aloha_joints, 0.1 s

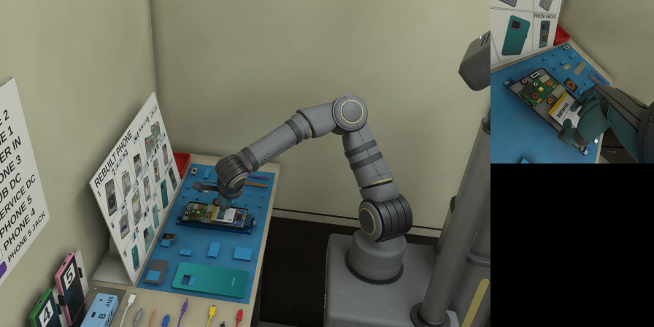R joints 58 41 81 109 111 -84 -44, 467 -38 45, 12 15 -98, 2 -99 -15, 10, tips 14 22 91, 15 53 92, 5 36 62. Torso joints 416. Base. Camera 265 979 928, 12 -81 -57, -99 -16 3
[1.012, 0.714, 1.412, 1.910, 1.929, -1.465, -0.763, 0.12, 0.014, 0.022, 0.091, 0.015, 0.053, 0.092, 0.005, 0.036, 0.062, 0.416, 0.000, 0.000, 0.000]

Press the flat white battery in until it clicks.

[1.009, 0.717, 1.406, 1.914, 1.924, -1.461, -0.758, 0.10, 0.014, 0.023, 0.091, 0.014, 0.053, 0.092, 0.005, 0.036, 0.062, 0.416, 0.000, 0.000, 0.000]
